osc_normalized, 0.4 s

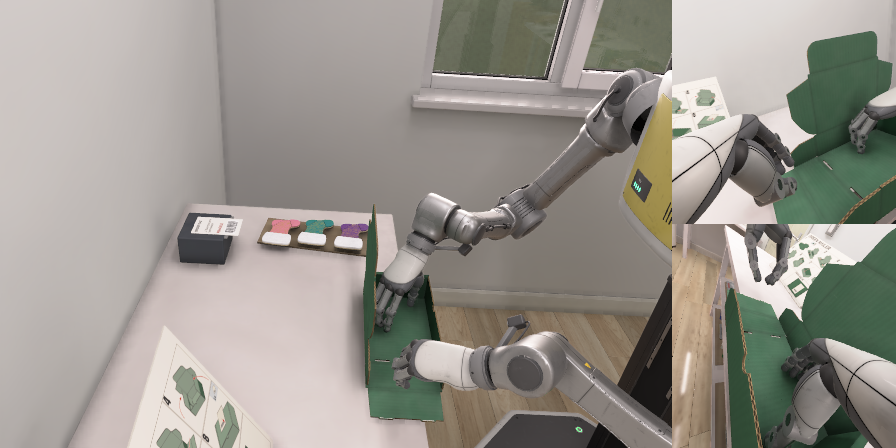R 547 -39 818, 2 0 -100, 68 74 1, 87, tips 10 0 134, 25 103 136, 7 102 135, -11 103 131. L 549 192 886, 19 -44 -88, -96 10 -26, 12, tips 16 -33 134, 25 -63 135, 6 -60 135, -11 -61 131. Base. Camera 721 858 1598, -2 -85 -53, -100 -1 6

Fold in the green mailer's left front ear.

[0.000, 0.000, 0.000, 0.000, 0.000, 0.000, -0.69, 0.000, 0.000, 0.000, 0.000, 0.000, 0.000, 0.000, 0.000, 0.000, 0.000, 0.000, 0.000, -0.259, -0.058, -0.035, 0.154, -0.023, 0.104, 1.00, 0.005, -0.031, 0.000, 0.000, 0.035, 0.001, 0.000, 0.014, 0.003, 0.000, 0.020, 0.000, 0.000, 0.000, 0.000]
